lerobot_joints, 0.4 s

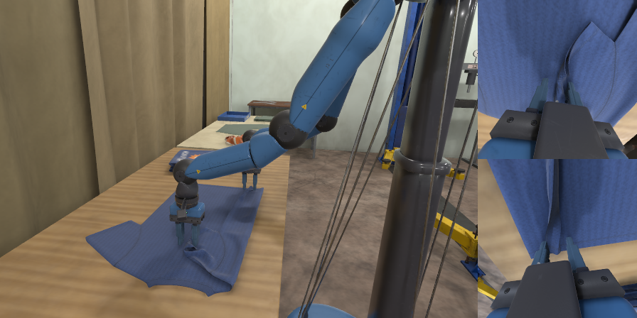R joints 13 6 70 0 -77 -106, 446 -300 24, -1 -1 -100, 100 6 -1, 36. L joints -3 22 47 0 -69 -83, 534 189 24, 0 0 -100, -100 -6 0, 36. Torso joints 832. Base. Camera 196 946 535, 23 -93 -29, -97 -24 2
{"right_j1.pos": 12.8, "right_j2.pos": 6.3, "right_j3.pos": 70.0, "right_j4.pos": -0.4, "right_j5.pos": -76.6, "right_j6.pos": -106.1, "right_grip.pos": 38, "left_j1.pos": -3.3, "left_j2.pos": 22.1, "left_j3.pos": 47.3, "left_j4.pos": 0.0, "left_j5.pos": -69.4, "left_j6.pos": -83.1, "left_grip.pos": 39, "t1.pos": 831.5, "forward.pos": 0.0, "left.pos": 0.0, "turn_left.pos": 0.0}

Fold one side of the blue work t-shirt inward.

{"right_j1.pos": 12.6, "right_j2.pos": 6.9, "right_j3.pos": 68.9, "right_j4.pos": -0.4, "right_j5.pos": -76.4, "right_j6.pos": -105.9, "right_grip.pos": 38, "left_j1.pos": -3.4, "left_j2.pos": 23.1, "left_j3.pos": 45.3, "left_j4.pos": 0.0, "left_j5.pos": -68.7, "left_j6.pos": -83.1, "left_grip.pos": 38, "t1.pos": 831.5, "forward.pos": 15.5, "left.pos": -0.5, "turn_left.pos": 0.3}
